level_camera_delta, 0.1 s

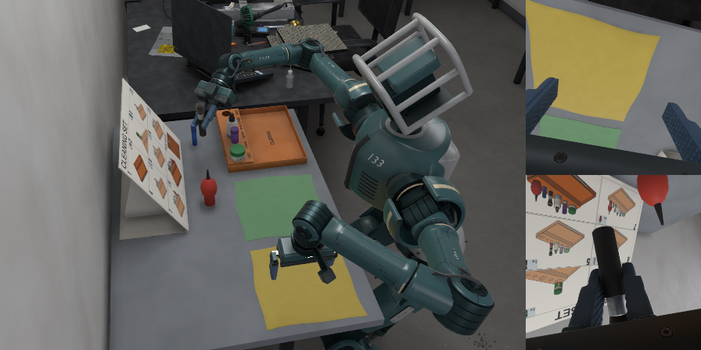R -166 901 1232, -41 52 -75, 88 -1 -48, 20. L 100 922 716, -4 98 20, -98 0 -20, 110. Base. Camera 1107, 1 67 75, 100 -2 0

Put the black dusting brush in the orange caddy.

R507497552500482500497 L500500500500500500500 B500500500
